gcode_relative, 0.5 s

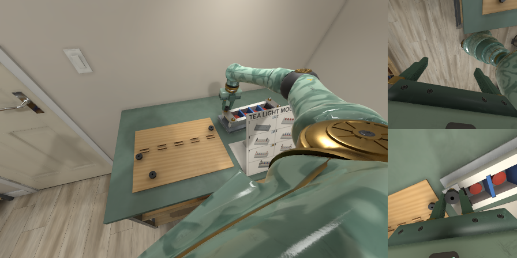R 463 -569 971, 0 0 -100, -52 -85 0, 31. L 344 291 1197, 0 0 -100, -70 -72 0, 110. Base. Head -37 49. Camera 99 -47 1465, 53 -40 -75, -60 -80 0

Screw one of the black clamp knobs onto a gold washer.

T1 G91 G1 X0.4 Y0.6 Z0.8 A0.2 B0.3 C-56.4 S20.6
